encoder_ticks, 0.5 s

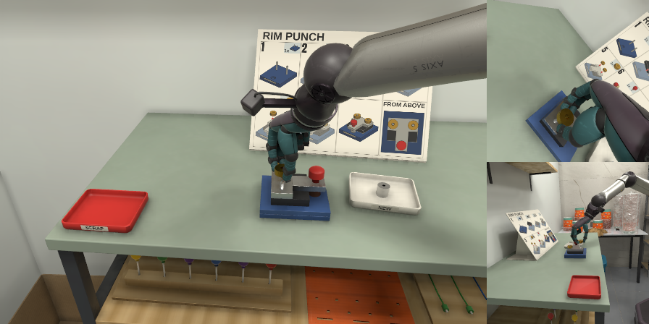R joints -1 64 56 74 98 -39 -132, 632 357 93, -1 0 -100, 87 49 0, 22, tips 15 28 124, 24 65 125, 6 65 125, -10 43 56, -22 42 51. Torso joints 706. Camera 57 288 444, 84 21 -50, 24 -97 -1
2036,2780,2680,2892,3164,1608,549,22,15,28,124,24,65,125,6,65,125,-10,43,56,-22,42,51,706

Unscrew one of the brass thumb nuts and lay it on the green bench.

2115,2664,2629,3079,3084,1631,801,8,17,44,120,23,56,123,6,58,123,-10,43,56,-21,41,51,706
